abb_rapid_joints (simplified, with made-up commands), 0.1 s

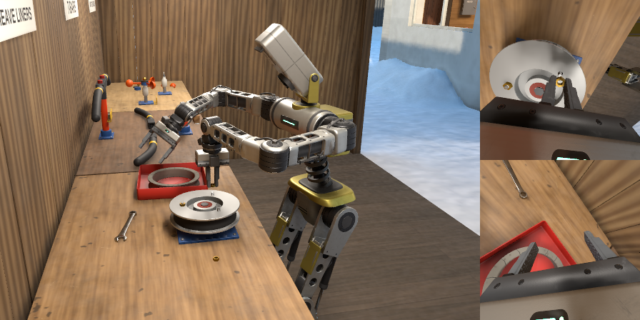R joints 95 73 -97 111 -120 51 -5, 541 -329 170, 71 5 -71, 58 -61 54, 90. L joints 87 13 -82 92 -93 98 156, 422 -4 138, 1 1 -100, -98 21 0, 16. Torso joints 421. Base. Camera 1026 1362 753, -44 -84 -33, -89 46 0
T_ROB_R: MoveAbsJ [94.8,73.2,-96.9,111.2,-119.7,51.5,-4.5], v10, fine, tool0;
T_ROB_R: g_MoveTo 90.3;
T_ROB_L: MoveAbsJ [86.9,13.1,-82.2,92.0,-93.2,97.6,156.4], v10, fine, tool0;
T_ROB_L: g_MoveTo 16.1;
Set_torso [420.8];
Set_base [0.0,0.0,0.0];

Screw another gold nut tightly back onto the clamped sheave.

T_ROB_R: MoveAbsJ [94.8,73.3,-96.9,111.2,-119.6,51.4,-4.6], v10, fine, tool0;
T_ROB_L: MoveAbsJ [86.6,13.2,-82.1,91.9,-93.0,97.4,157.0], v20, fine, tool0;
T_ROB_L: g_MoveTo 7.9;
Set_base [-0.1,0.0,0.0];
